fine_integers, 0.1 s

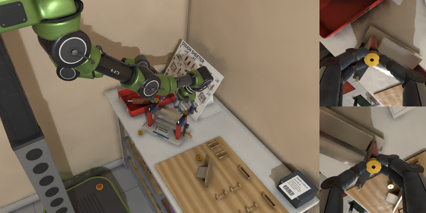R 606 -152 155, 0 0 -100, 84 -54 0, 17, tips 0 -18 145, 12 15 146, -12 17 147. L 533 5 155, 0 0 -100, 75 -66 0, 17, tips 0 18 145, 12 -16 145, -12 -17 146. Base. Camera -94 -996 1223, 39 61 -69, 84 -55 0
60567,-15209,15466,-27524,-15086,13,1665,0,-1772,14540,1152,1505,14570,-1152,1701,14665,53326,485,15530,-28599,-12973,25,1701,0,1797,14490,1151,-1553,14499,-1152,-1675,14594,0,0,0

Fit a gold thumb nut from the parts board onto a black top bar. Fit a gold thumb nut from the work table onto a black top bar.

60724,-15237,15251,-29611,-10619,-43,170,0,-373,14039,1152,651,14277,-1152,315,14169,53212,486,15355,-30305,-8205,37,202,0,719,14097,1152,-636,14153,-1152,-561,14217,1,-1,-2
